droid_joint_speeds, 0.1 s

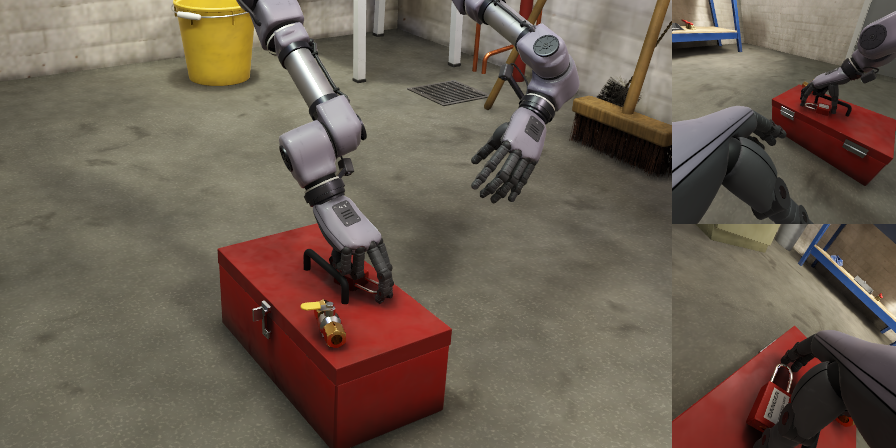R joints -2 -4 58 17 -21 -29, 387 -209 168, 1 0 -100, 97 24 1, 93, tips 15 -7 124, 25 101 125, 5 101 125, -11 40 66, -27 38 60. L joints -7 0 79 52 -68 -40, 305 96 259, -38 -48 -79, -82 57 4, 96, tips 15 12 123, 26 -105 124, 5 -106 125, -16 -106 122, -40 -102 103. Torso joints 259. Base. Camera 1340 -834 838, -76 47 -45, 52 86 1

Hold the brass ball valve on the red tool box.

[-0.24, -0.03, 0.58, -0.26, -0.33, 0.25, 0.03, 0.000, 0.000, 0.000, 0.000, 0.000, 0.000, 0.000, 0.000, 0.000, 0.000, 0.000, 0.000, 0.000, 0.000, 0.000, -0.01, 0.00, 0.00, 0.00, 0.00, 0.00, 0.00, 0.000, 0.000, 0.000, 0.000, 0.000, 0.000, 0.000, 0.000, 0.000, 0.000, 0.000, 0.000, 0.000, 0.000, 0.000, 0.001, 0.000, 0.000, 0.00]
